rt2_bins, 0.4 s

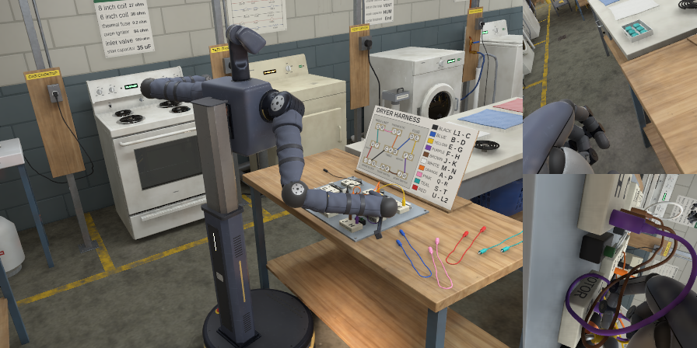R 292 -482 47, 88 13 -45, -14 99 0, 0, tips 15 35 107, 26 53 108, 7 46 62, -10 44 56, -22 42 51. L 319 432 271, -6 -33 -94, -99 17 0, 13, tips 17 -27 106, 18 -67 108, 6 -44 74, -10 -40 66, -21 -39 60. Base. Camera -1026 -1407 865, 58 72 -38, 75 -65 -8

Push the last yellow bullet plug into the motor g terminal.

0 120 127 129 128 128 128 255 128 128 128 128 128 128 128 128 128 128 128 128 128 128 128 128 128 128 128 128 128 219 128 128 128 128 128 128 128 128 128 128 128 128 128 128 128 128 128 128
